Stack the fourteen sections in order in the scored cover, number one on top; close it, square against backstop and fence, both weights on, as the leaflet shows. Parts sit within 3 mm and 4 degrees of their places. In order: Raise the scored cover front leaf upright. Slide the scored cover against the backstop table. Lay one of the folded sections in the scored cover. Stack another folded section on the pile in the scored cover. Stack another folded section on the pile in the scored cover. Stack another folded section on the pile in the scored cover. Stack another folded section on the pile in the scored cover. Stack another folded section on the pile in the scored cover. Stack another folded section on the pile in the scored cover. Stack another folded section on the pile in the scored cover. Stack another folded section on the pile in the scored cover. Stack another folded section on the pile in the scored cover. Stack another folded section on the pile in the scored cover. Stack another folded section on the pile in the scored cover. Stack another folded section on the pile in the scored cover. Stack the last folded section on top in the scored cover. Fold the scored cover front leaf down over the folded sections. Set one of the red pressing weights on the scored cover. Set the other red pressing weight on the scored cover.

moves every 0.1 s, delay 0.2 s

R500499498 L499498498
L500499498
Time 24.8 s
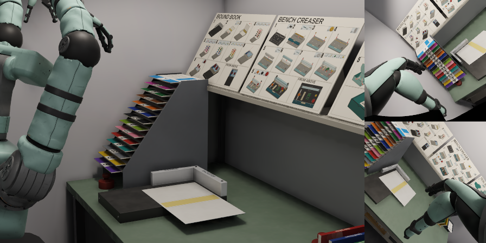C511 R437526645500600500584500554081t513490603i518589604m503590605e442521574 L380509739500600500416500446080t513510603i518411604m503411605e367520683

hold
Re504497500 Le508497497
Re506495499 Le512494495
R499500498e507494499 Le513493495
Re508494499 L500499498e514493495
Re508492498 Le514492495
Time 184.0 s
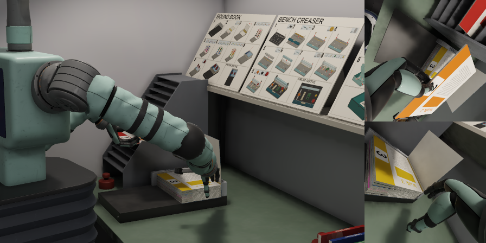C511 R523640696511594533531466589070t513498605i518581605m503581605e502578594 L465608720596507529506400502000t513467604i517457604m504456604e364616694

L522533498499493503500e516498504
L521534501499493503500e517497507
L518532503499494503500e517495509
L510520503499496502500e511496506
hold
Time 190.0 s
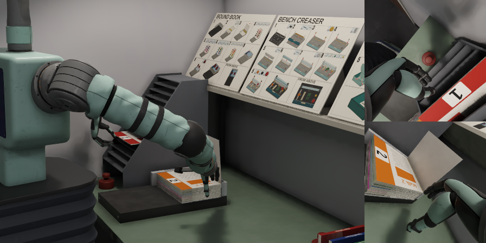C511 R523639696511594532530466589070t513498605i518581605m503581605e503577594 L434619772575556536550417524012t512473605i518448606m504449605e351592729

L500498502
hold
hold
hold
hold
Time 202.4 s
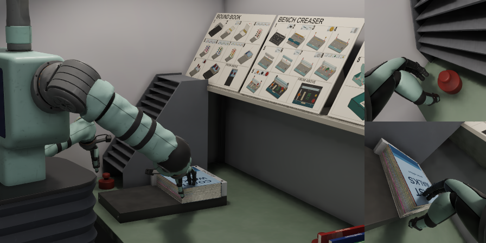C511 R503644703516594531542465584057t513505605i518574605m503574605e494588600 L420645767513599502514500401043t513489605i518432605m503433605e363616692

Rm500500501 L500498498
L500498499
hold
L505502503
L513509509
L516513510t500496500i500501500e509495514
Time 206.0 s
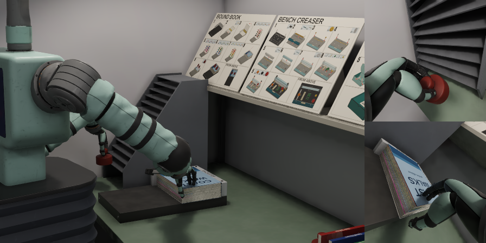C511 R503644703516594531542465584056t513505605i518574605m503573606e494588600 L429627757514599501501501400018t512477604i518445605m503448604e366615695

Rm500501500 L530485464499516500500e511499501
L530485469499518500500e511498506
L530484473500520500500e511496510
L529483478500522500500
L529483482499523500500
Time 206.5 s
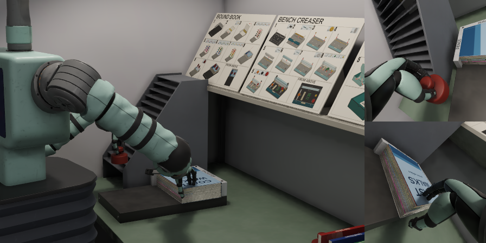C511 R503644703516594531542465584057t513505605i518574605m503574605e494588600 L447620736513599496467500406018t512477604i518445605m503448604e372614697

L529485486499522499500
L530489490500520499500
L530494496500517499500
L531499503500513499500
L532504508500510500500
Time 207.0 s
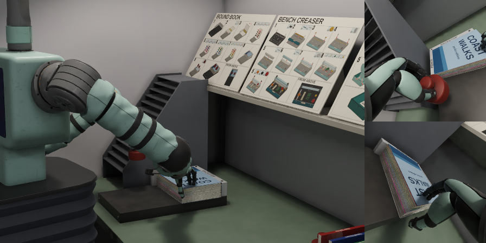C511 R503644703516594531542465584057t513505605i518574605m503574605e494588600 L464616730510599491434500425018t512477604i518445605m503448604e380609705

L532508512500508500500t503485496i499511497m501505499
L532509515500506499500
L532510516500506498500
L532510516500506499500
L532510515500505499500
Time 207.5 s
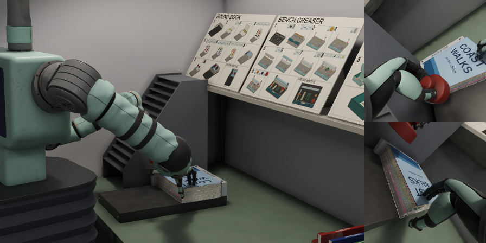C511 R503644703516594531542465584057t513505605i518574605m503574605e494588600 L480621736508599489424499435018t513478604i518445605m503448605e388603711

L532510515501505499500
L532510515501506499500
L525506511
L511500505
L502495501501501499500
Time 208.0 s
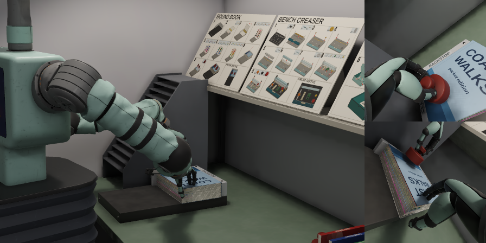C511 R503644703516594531542465584057t513505605i518574605m503574605e494588600 L498630745507599488417499444018t513478604i518445605m504448605e405590716

hold
hold
L499499499
L499502498502500501500
L498502498
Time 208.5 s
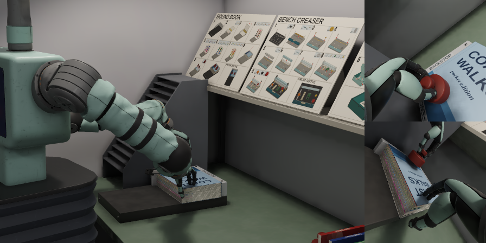C511 R503644703516594531542465584057t513505605i518574605m503574605e494588600 L499630746507599489417500444018t513478604i518445605m504448605e406589716

L498501499502500501500
L499500499
L500500499
Rm500499500 L500499499
L500499499
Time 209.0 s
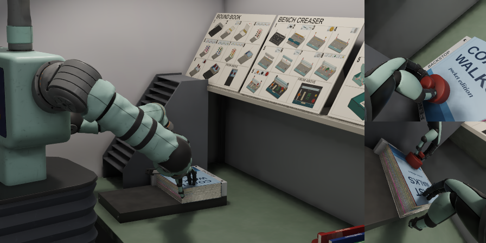C511 R503644703516594531542465584057t513505605i518574605m503574605e494588600 L499633746506599491417500444018t513478604i518445605m504448605e406590715

hold
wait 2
Lt500484495
Rm500499501 L498497499
hold
hold
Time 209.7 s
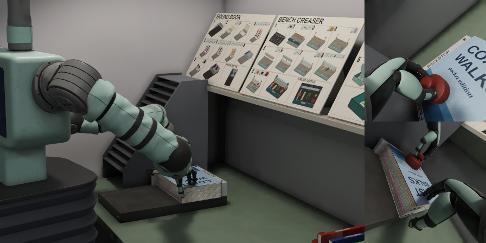C511 R503644703516594531542465584057t513505605i518574605m504574605e494588600 L499633746506599491417500444018t513478604i518445605m504449605e406590715

hold
L499498499t501492498i499506498m500502499
Lt501500500i500501500m500501500
Lt500501500i500499500m500499500
Lt500501500i500498500m500498500
Lt500501500i500498500m500497500
Rm500499500 Lt500502500i500498500m500497500
Lt500507500i500493500m500489500
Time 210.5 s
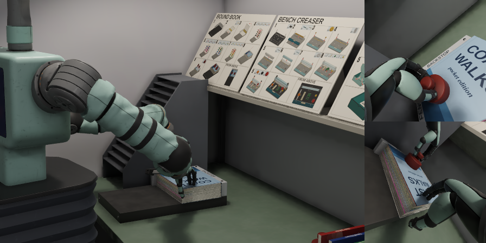C511 R503644703516594531542465584057t513505605i518574605m504574606e494588600 L499633746506599491417500444022t513480604i518443605m503447605e406590715

Lt500506500m500488500
Lt500503500i500497500m500493500
Lm500499500
Rm499498500 L499494499t500503500i499496500m500497500
L499485499m500497500
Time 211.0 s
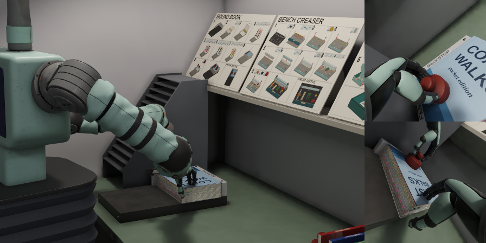C511 R503644703516594531542465584057t513505605i518574605m504574605e494588600 L499633746506599491417500444037t512486604i518436605m503435605e406590715

L499478500t500503500i500497500
L499476499
Rm500498499 L499481499
hold
hold
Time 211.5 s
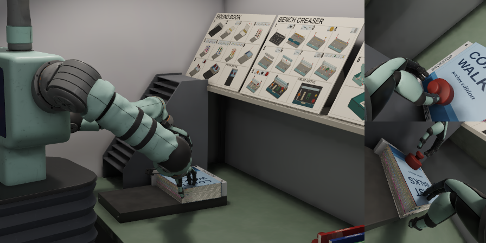C511 R503644703516594531542465584057t513505605i518574605m503574605e494588600 L498625746506599491417500444043t512489604i518433605m503432605e406589716

Rm500498500
hold
R504492491500501500500t500503500i500495500m500494501 L492495495
R511480477499502501500m500495501 L478489488501501500500e480513503
R520476468499502502500t500503500i500495500m500496500 L467488482502502501500
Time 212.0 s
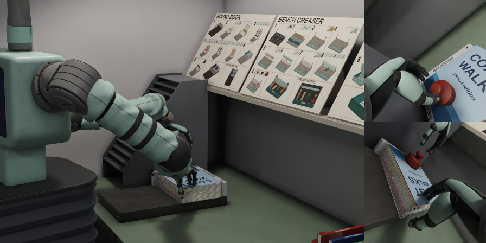C511 R505643702516594531543465584054t513505605i518573605m503572605e495587598 L497623745506599491417500444043t512489604i518433605m503432605e404590716

R531482466498503502500t500503500e521478473 L464493479502503502500
R538488466498504502500t500503500e519476476 L464498479502505502500
R541491467497504502500t500501500i500499500 L464501479503506503500
R541492467497504502500t500507500i500494500m500497500 L464502479503506503500
R540491467497505502500t500500499i500499500m501500500 L463502479503506503500
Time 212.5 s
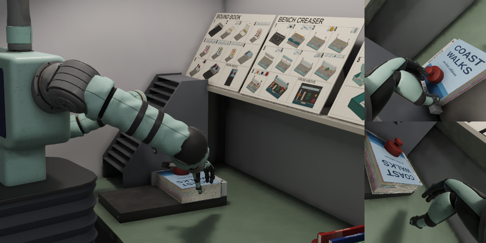C511 R522635684515595526549470582046t513509605i518568605m503568605e505576583 L478620734503600497413501451044t512489604i518433605m503432605e387601715

R540490467497505501500t500507499i500496500m500498500 L471501483502504502500
R540491467497505501500t500499500i500503500m500501500e509475486 L486500492501502501500
R541492467497505502500e508473489
R541492467497505502500e507475491
R541492467497504502500e506475494
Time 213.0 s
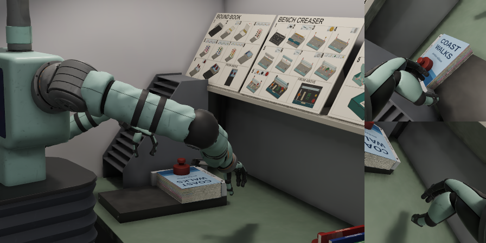C511 R545631665513597520557476579042t513512605i518566605m503567605e510563573 L467621728501600500410501456044t512489604i518433605m503432605e377605714

R540492467497504502500e506474500
R538491468497505502500e505472505
R537492468497505502500e505469514
R531495473498504502500e505463531
R526494479498503501500e502463545
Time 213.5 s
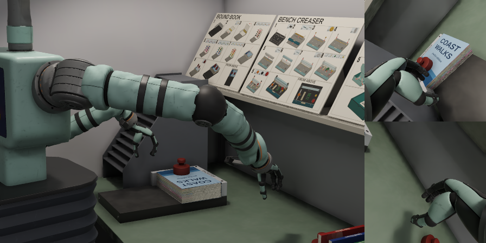C511 R568628647510599514565483574043t513511605i518568605m503567605e513548573 L467621728500600500410500456044t512489604i518433605m503432605e377605714

R524492481497503500500e498474544
R523490482498503499500e497489529
R515494486498502500500e498500513
Re500504505
R499500496
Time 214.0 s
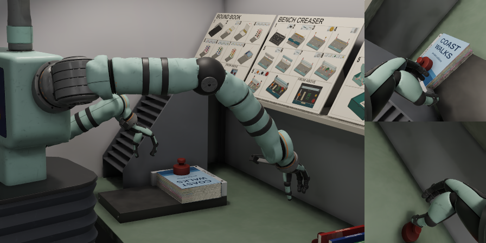C511 R581625637510599511568485572043t513511605i518568605m503567605e513537590 L467622728500600500410500456044t512489604i518433605m503432605e377605714

hold
hold
hold
hold
R497498501 L498499501
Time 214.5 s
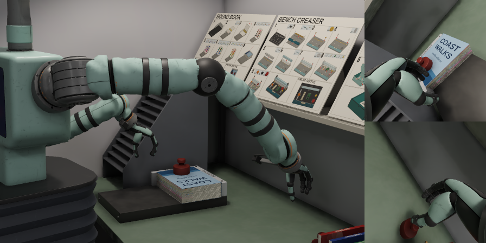C511 R582625636510599510568486571043t513511605i518568605m503567605e513537589 L467622728500600500410500456044t512489604i518433605m503432605e377605713

R496498501
hold
L499498500
hold
hold
L499498500
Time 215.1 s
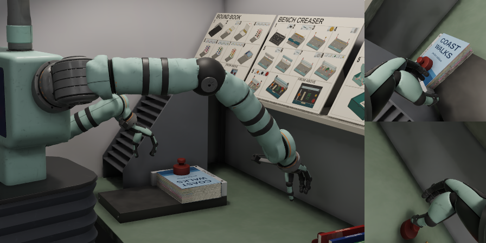C511 R581625637510599510569486571043t513511605i518568605m503567605e513537589 L467622728500600500410500456044t512489604i518433605m503432605e377604714

R498497500e500501502 Le504504503
Re501500501 Le505508504
Re501501500 Le507511504
R499496500e501500499 L499496500e508512505
Re501502497 Le509514506
Re501502496 Le510515506
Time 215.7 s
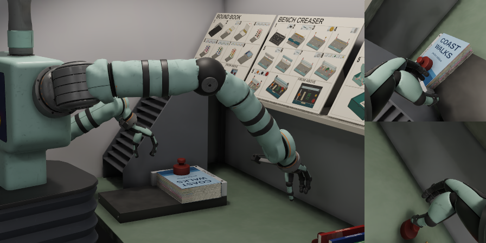C511 R581625637510599510568486571043t513511605i518568605m503567605e514537588 L467622728500600500410500456044t512489604i518433605m503432605e379609715

Re501503496 Le511515506
Re500503497 L499498500e511515506
R498498500e500504498 Le511514506
Re500504498 Le510511505
Re500504499 Le508509504
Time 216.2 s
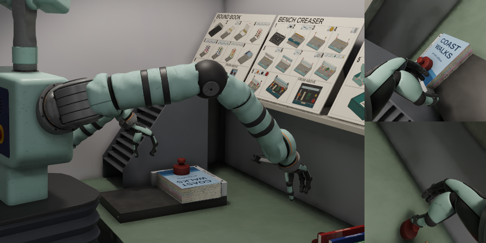C511 R581625637510599510569485571043t513511605i518568605m503567605e514538584 L467622728500600500410500456044t512489604i518433605m503432605e384618718

R498498499e500503500 L499499499e506506503
R498500499e500503502 Le504504502
R498499500e501503503
Re501502504
hold
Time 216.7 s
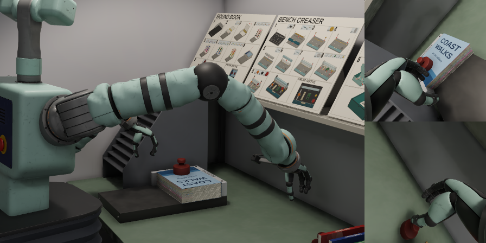C511 R581626637510599510568486571043t513511605i518568605m503567605e514539583 L467621728500600500410500456044t512489604i518433605m503432605e387621720

hold
L498500500
R502501498501504501500
R508504495503513501500
R513507492505520501500
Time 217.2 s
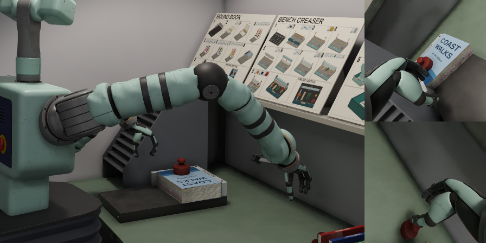C511 R581625637510599510568486571043t513511605i518568605m503567605e514539583 L467621728500600500410500456044t512489604i518433605m503432605e386621720

R516509491506522502500
R516509491506523502500e503514507
R515508492505523501500e503516506
R515509493505522501500e503520503
R515510492505522501500e503524501
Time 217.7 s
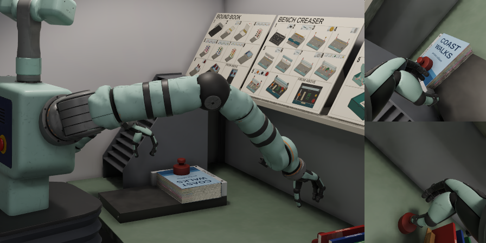C511 R589630633510598516589484542043t513511605i518568605m503567605e516545583 L467622728500600500410500456044t512489604i518433605m503432605e386621720

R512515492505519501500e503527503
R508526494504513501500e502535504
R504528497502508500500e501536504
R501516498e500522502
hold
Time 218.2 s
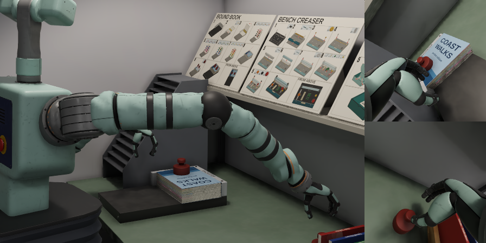C511 R596641629514597520599485504043t513511605i518568605m503567605e517562584 L467622728500600500410500456044t512489604i518433605m503432605e386621720

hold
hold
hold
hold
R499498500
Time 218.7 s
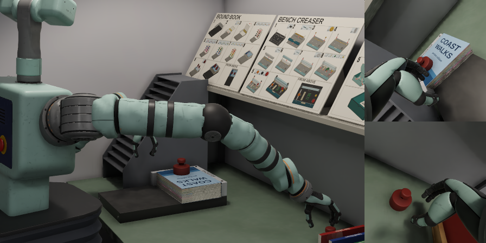C511 R597644629515597520599485503043t513511605i518568605m503567605e517563584 L467622728500600500410500456044t512489604i518433605m503432605e386621720

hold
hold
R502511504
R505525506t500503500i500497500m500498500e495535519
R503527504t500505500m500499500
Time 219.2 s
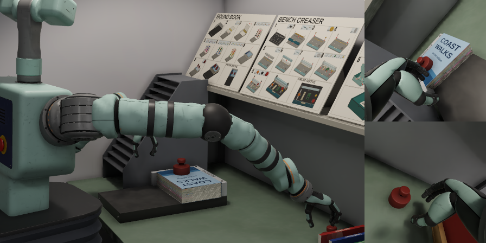C511 R598644629515597520599484503043t513511605i518568605m503567605e517566586 L467622728500600500410500456044t512489604i518433605m503432605e386621720

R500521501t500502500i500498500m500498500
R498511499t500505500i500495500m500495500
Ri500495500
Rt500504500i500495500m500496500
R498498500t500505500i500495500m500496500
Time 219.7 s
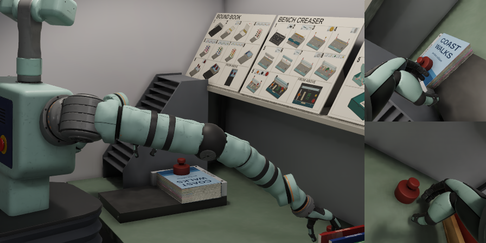C511 R599656631514597520599485503034t513516605i518563605m503563605e515577591 L467622728500600500410500456044t512489604i518433605m503432605e386621720

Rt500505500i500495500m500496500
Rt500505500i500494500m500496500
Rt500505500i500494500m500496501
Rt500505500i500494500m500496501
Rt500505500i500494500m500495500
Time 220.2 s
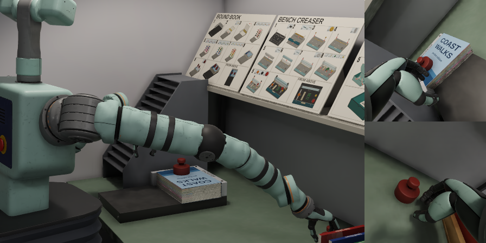C511 R599656631515597520599485503020t513523605i518555606m503557605e514578591 L467622728500600500410500456044t512489604i518433605m503432605e386621720

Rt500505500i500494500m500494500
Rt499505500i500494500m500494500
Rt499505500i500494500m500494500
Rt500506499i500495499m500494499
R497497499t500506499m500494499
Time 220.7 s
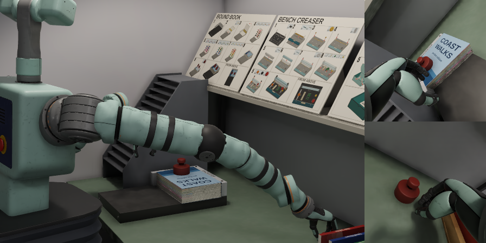C511 R599656631515597520599485503005t513530605i518546606m503549606e514578591 L467622728500600500410500456044t512489604i518433605m503432605e386621720

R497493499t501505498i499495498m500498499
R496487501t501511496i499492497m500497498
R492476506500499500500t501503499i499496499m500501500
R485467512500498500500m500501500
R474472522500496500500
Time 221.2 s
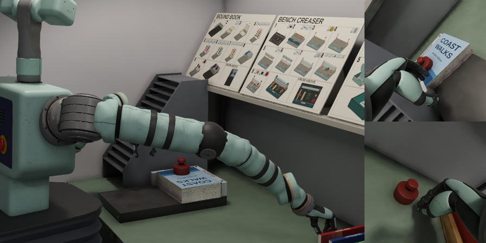C511 R599652631515597520599484503000t512536604i518542605m503543604e516572589 L467622728500600500410500456044t512489604i518433605m503432605e386621720

R466480531500494500500t501503499
R463485536500493501500i500497499e500483502
R462487537500493501500e500485508
R462487537500493501500t501503499e499488508
R462487537500493501500e499491511
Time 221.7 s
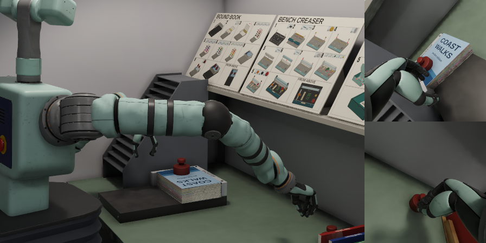C511 R584641646513597521598484512000t512534604i517542605m503544604e517559586 L467622728500600500410500456044t512489604i518433605m503432605e386621720

R463486537500493500500e498490515
R463486537500493500500
R463487536500493501500
R463487536500493501500
R464487536500493500500i500498499e495492523
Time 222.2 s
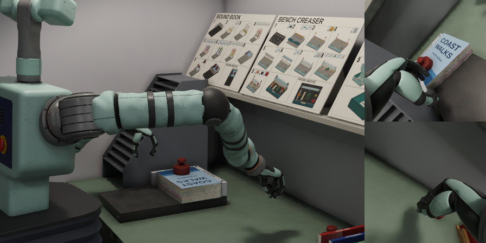C511 R565634665511597522596484524000t512534604i518542605m503544604e516555591 L467622728500600500410500456044t512489604i518433605m503432605e386621720

R464486536500493500500
R464486536500493500500
R463487536500493500500
R464489536500492500500e490496528
R464491536501489500500t501503499e489496528
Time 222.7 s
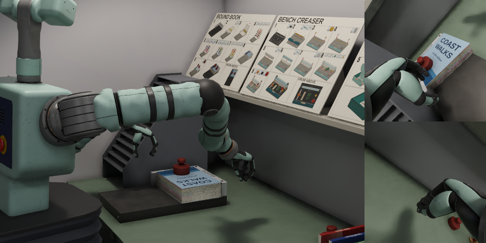C511 R545628686507597523592484536000t512534604i518540605m503544604e514551603 L467622729500600500410500456044t512489604i518433605m503432605e386621720

R464494536501486500500e490502524
R464499536500484501500e490508523
R465502535500482501500e488507525
R466505534501481500500
R468507532501483500500
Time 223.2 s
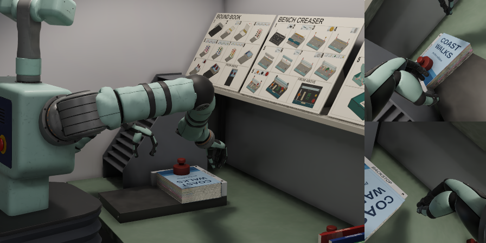C511 R523625709500597524579485559000t511533604i518540605m503544604e506551620 L467622729500600500410500456044t512489604i518433605m503432605e386621720

R473508527501485500500i501501500
R484505515501491500500
R495501503
Ri500501500m500499500
hold
